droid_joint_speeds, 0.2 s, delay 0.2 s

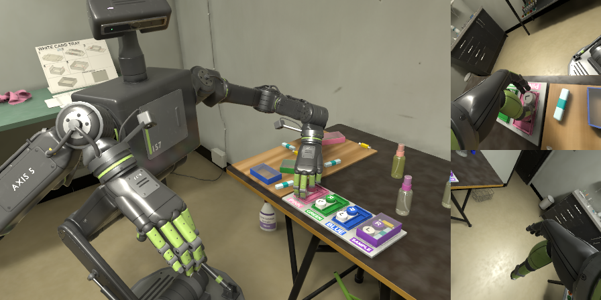R joints 47 75 -12 131 77 -98 42, 380 -328 249, 0 0 -100, 100 0 0, 96, tips 15 -12 123, 21 106 124, 4 106 125, -13 107 122, -28 104 102. L joints 35 62 -40 113 93 -69 -42, 391 220 34, -1 0 -100, -21 98 0, 34, tips 15 -22 124, 24 -71 125, 6 -71 125, -10 -40 60, -21 -39 54. Torso joints 300. Base. Camera 709 -628 620, -51 74 -44, 84 53 -8

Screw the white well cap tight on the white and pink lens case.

[0.00, 0.00, 0.00, 0.00, 0.00, 0.00, 0.00, 0.00, 0.000, 0.000, 0.000, 0.000, 0.000, 0.000, 0.000, 0.000, 0.000, 0.000, 0.000, 0.000, 0.000, 0.000, 0.000, -0.26, 0.27, 0.07, 0.47, -0.69, 0.57, 1.42, 0.65, 0.000, 0.000, 0.000, 0.000, 0.000, 0.000, 0.000, 0.000, 0.000, 0.000, 0.000, 0.007, 0.000, 0.000, 0.000, 0.000, 0.000, 0.000, 0.00]
